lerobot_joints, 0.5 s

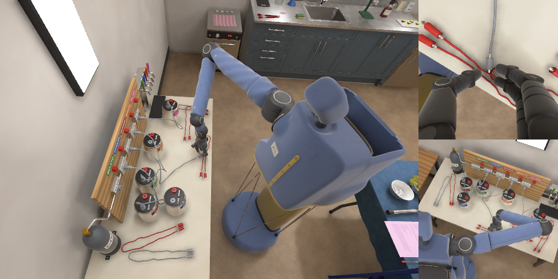R joints 93 75 -140 129 -50 -26 -151, 386 -452 70, -1 1 -100, 25 -97 -2, 27, tips 0 -25 177, 15 24 178, -15 24 178. Torso joints 817. Base. Camera 657 349 1460, -21 -53 -82, -95 29 6
{"j1.pos": 93.0, "j2.pos": 75.0, "j3.pos": -139.6, "j4.pos": 129.0, "j5.pos": -49.7, "j6.pos": -26.1, "j7.pos": -151.1, "grip.pos": 18, "thumb_x.pos": 0.0, "thumb_y.pos": -25.4, "thumb_z.pos": 176.9, "index_x.pos": 15.2, "index_y.pos": 24.1, "index_z.pos": 178.2, "middle_x.pos": -15.2, "middle_y.pos": 23.9, "middle_z.pos": 178.2, "t1.pos": 817.4, "forward.pos": 0.0, "left.pos": 0.0, "turn_left.pos": 0.0}

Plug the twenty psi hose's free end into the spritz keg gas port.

{"j1.pos": 82.3, "j2.pos": 72.1, "j3.pos": -129.5, "j4.pos": 123.9, "j5.pos": -49.5, "j6.pos": -25.8, "j7.pos": -152.6, "grip.pos": 18, "thumb_x.pos": 0.0, "thumb_y.pos": -26.2, "thumb_z.pos": 177.0, "index_x.pos": 15.2, "index_y.pos": 24.0, "index_z.pos": 178.3, "middle_x.pos": -15.2, "middle_y.pos": 23.8, "middle_z.pos": 178.2, "t1.pos": 817.7, "forward.pos": 0.1, "left.pos": 0.0, "turn_left.pos": 0.0}
